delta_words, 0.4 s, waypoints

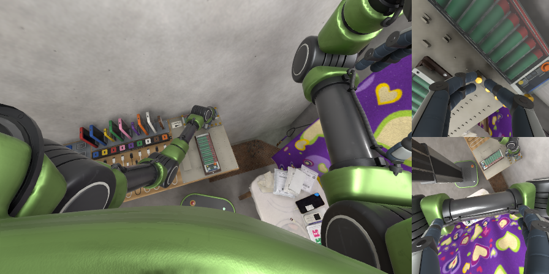R 243 192 138, 0 100 0, 17 0 99, 126, tips 0 -75 146, 12 74 147, -12 74 147. L 14 930 496, 0 100 0, 56 0 83, 12, tips 0 15 145, 12 -14 146, -12 -14 147. Base. Head 10 66. Camera 1814, 0 91 41, 100 0 0

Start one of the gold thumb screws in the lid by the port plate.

R left 1 L down 8 tipaway 0t500500500i500500501m500499499 B500500500 E500500
